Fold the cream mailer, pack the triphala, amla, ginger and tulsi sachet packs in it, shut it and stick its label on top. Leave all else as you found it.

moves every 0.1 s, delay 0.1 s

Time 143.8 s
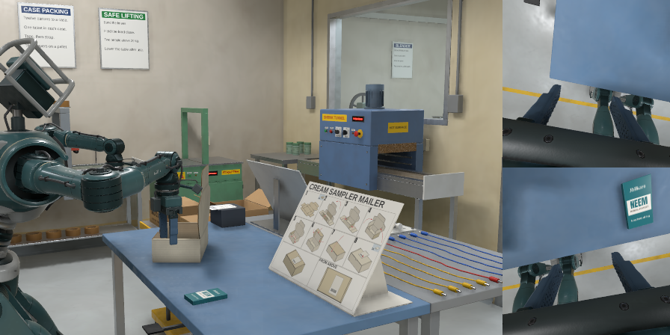C507 R443598622500600500546500411074e418550552 L372598760500600500545500411074e301535782

R500500500
B500502498
B500506493
B500511488
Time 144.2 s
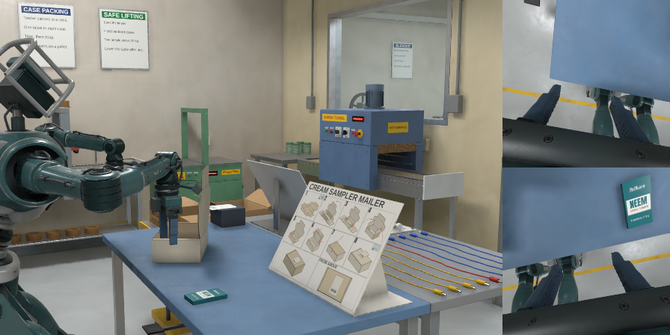C507 R442598622500600500545500411074e417550552 L372598761500600500545500411074e301535783

B500515484
B499519480
B499523476
B500527473
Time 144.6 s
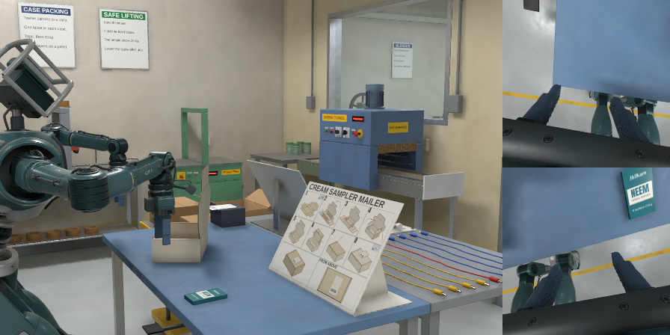C507 R436598622500600500539500408074e407550554 L375598765500600500539500408074e306535791

B500529470
B500531467
B500534464
B500536462
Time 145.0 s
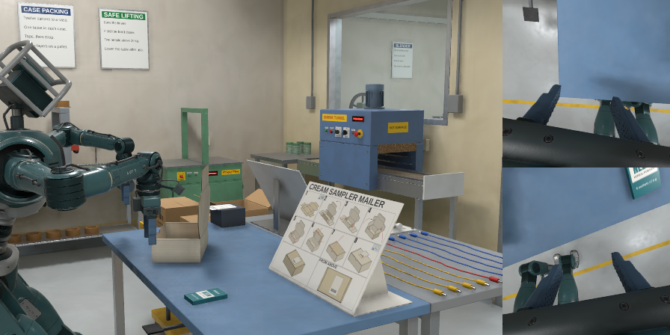C507 R427598623500600500530500405074e391550558 L381598771500600500530500405074e314535805

B500536461
B500537461
B500537461
B500536462
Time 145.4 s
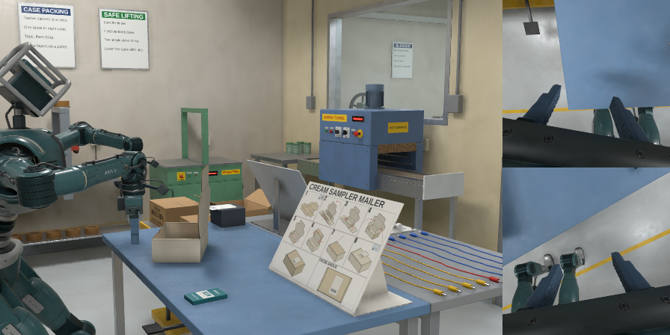C507 R416598626500600500518500402074e372550565 L388598778500600500518500402074e326535820

B500535463
B500534465
B499532467
B499529469
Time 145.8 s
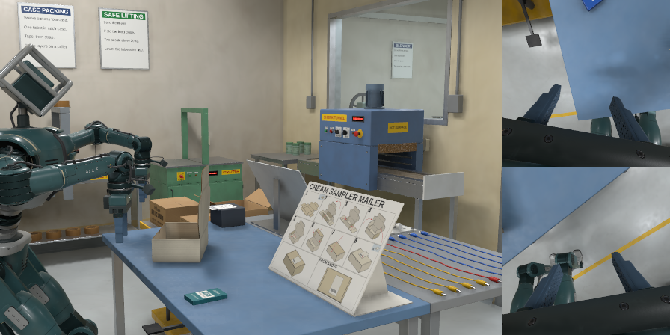C507 R406598630500600500507500400074e356550574 L395598784500600500507500400074e338535832

B500525472
B500522476
B500519481
B500515485
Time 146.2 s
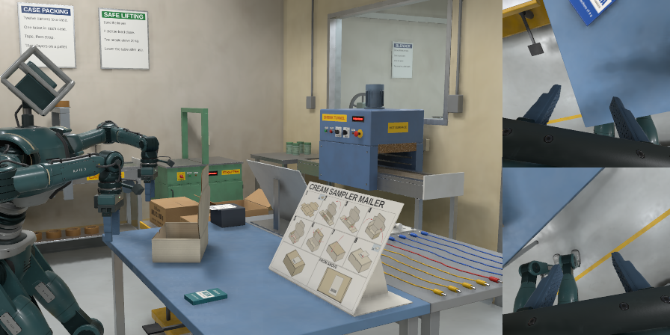C507 R400598632500600500499500400074e346550581 L400598787500600500499500400074e347535839

B500510489
B499506493
hold
hold
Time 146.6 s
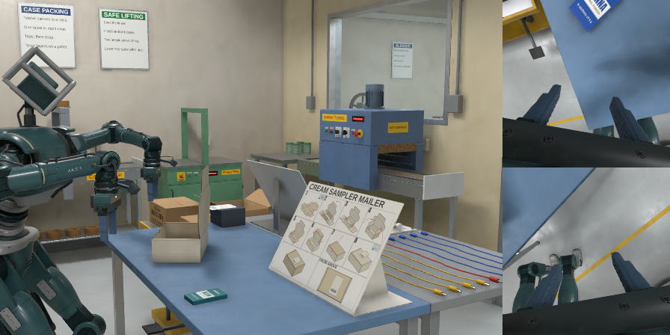C507 R398598633500600500497500400074e343550583 L402598788500600500497500400074e350535841

hold
hold
hold
R511486518498489497497 L513501477500500496493
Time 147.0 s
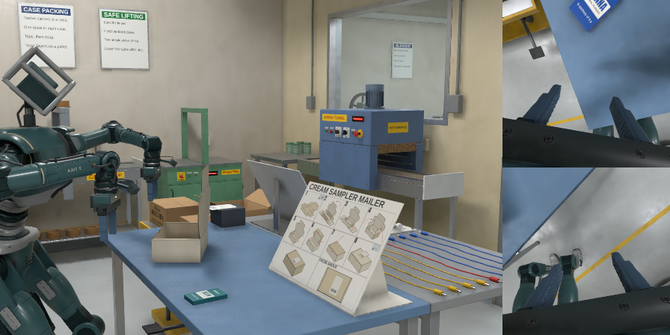C507 R398598633500600500497500400074e343550583 L402598788500600500497500400074e350535841

R522472537495477494495 L526502454500500493486
R528467544494472493500 L532503445500500492500
R528466544494472492500 L533503443499500491488e546486460
R526465545494472492500 L532502442499500491500e543488456
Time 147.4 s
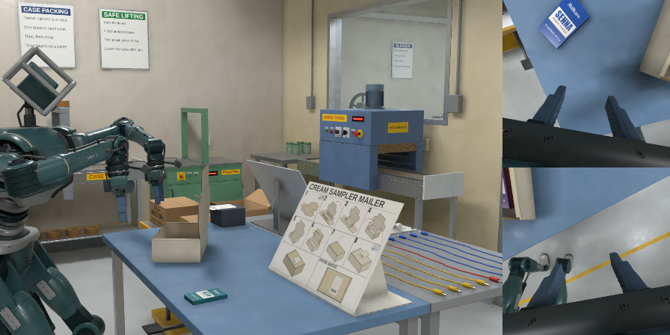C507 R409584651512599494535491407069e362547593 L415599766511599500497501400052e370529828

R526465545494472493495e539477532 L532503442499500491493e539493454
R527466545494471493500e531467532 L532503443499500491500e534497453
R527466545494471492500e526467533 L530502449499500491500e528499455
R528466544495472492500e523474534 L518501469499500494500
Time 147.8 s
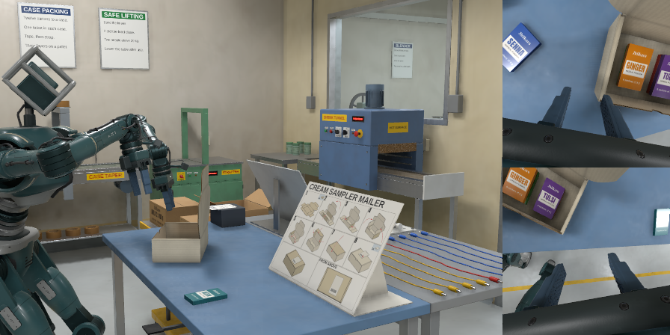C507 R420569671526596493569477432064e377535609 L430600742524597500497501400045e385527808

R530467543495472492496 L506500489
R536471540494473493500
R544475535493475494500
R551480527492478495500
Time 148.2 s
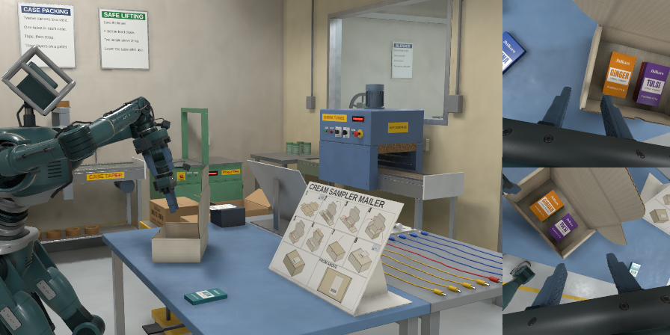C507 R435556689537593498588464467060e385527626 L431600739526597500497500400045e387527805

R555485521493480497500
R552489516493483497500
R544492511494486497500
R526496505497492498500
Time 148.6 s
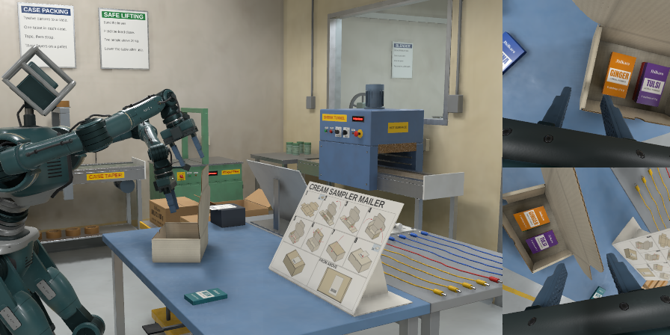C507 R457550698541591498591459496060e390524643 L431600739526597499497500400045e387527805

R509499501
hold
hold
hold
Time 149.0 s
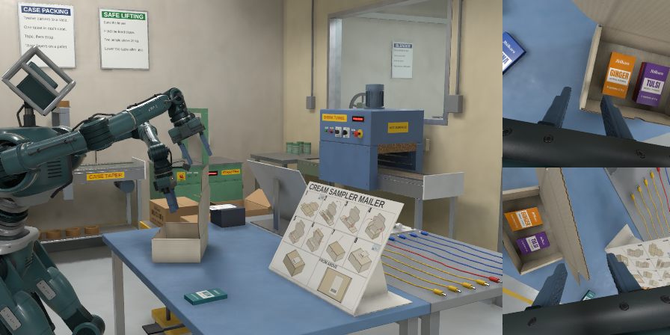C507 R459550698542591499591458498060e390524645 L431600739526597499497500400045e387527805

hold
R500508499e500500497 L500512500
R500517499500500500495 L500524499500500500495
R500521499 L500530499
R500521499500500500492 L500529500500500500493
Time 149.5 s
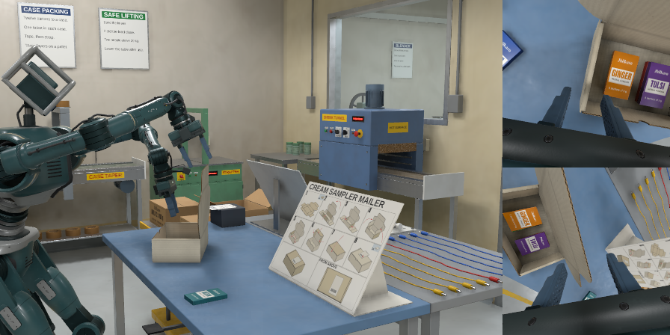C507 R459555698542591499591458498055e390526643 L431607739526597500497500400040e388532804

R500519499 L499528500
R499518500500500500475 L499525500500500500471e504511495
R495514500 L500515500e502505497
R491510500500500500460
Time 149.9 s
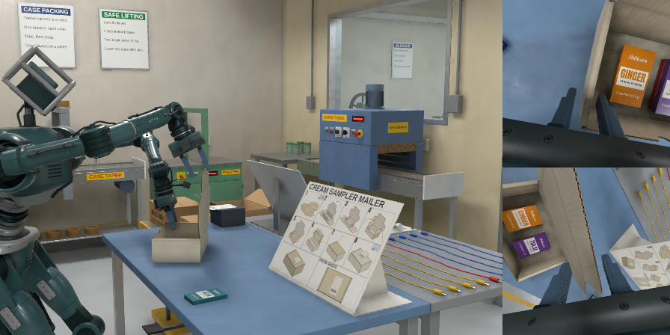C507 R459563698542591499591458498037e391530640 L431619739526597500497500400022e390536803

R490506500 L499500500
R492504501
R495502500 L500500500
R498501500 L500500500500500500497
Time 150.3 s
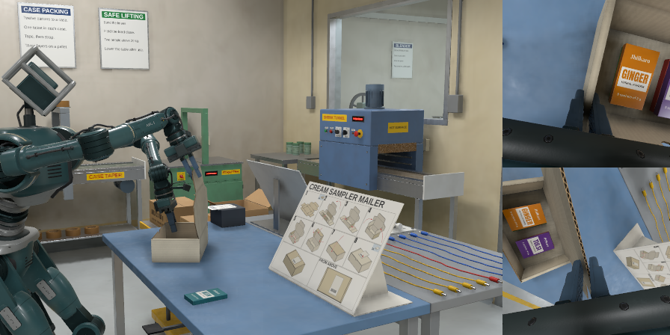C507 R455566698542591499591458498005e391531638 L431619739526597500498500400009e390537803

hold
hold
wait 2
R505500499500500495500
R509501499499500491500
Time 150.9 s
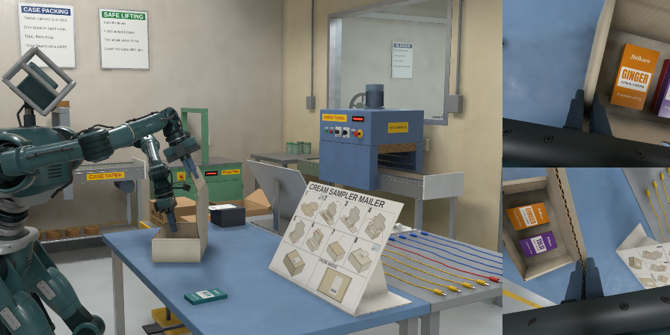C507 R455566698542591499591458498002e391532638 L431619739526597500498500400009e390537803

R513503499499500487500
R517505498499500484500
R519507498499501483500
R519509498499501482500
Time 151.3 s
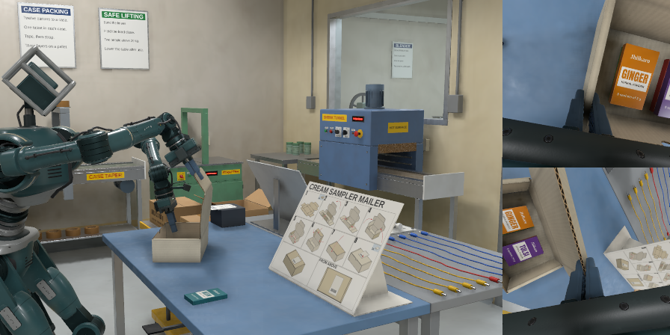C507 R461567698558581499581442498002e390534635 L431619739526597500498500400009e390537803

R519512498498501482500e499507494
R519514497498500483500
R519517497498501483500
R518519497498501483500
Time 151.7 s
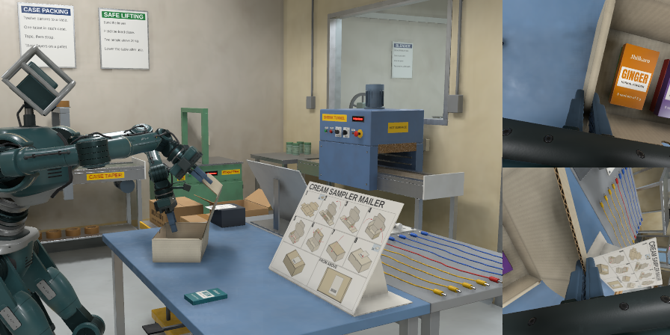C507 R469572698578563499563422498002e390539633 L431619739526597500498500400009e390537803

R517520497498501484500
R516521497498501485500
R513520497499501487500
R510518498499501490500
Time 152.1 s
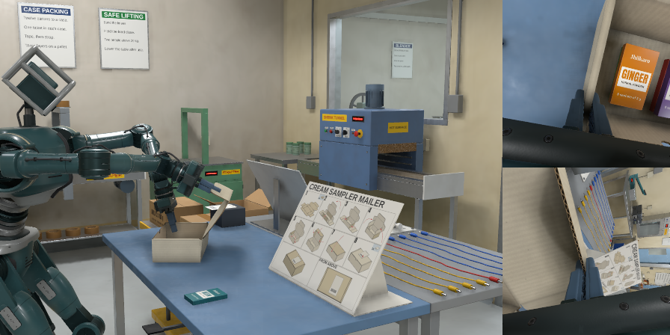C507 R476579698591540498540409499002e391548633 L431619739526597499498500400009e390537803

R507515498499501493500
R504511498499500496500
R499504499
R494498499499501502500
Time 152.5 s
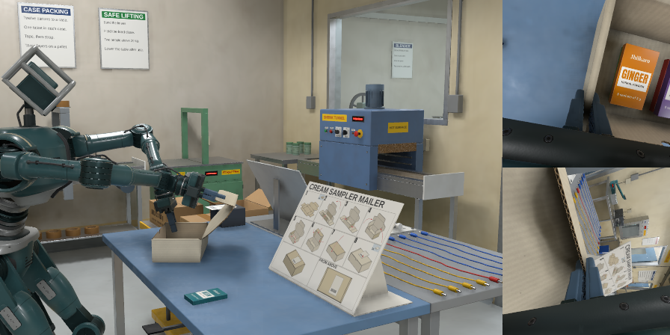C507 R478583698595530498530405499002e391551634 L431619739526597499498500400009e390537803

R488492499500501504500
R482487500500500505500
R475484500500500506500e497483491 Le500500500
R470484500500500506500
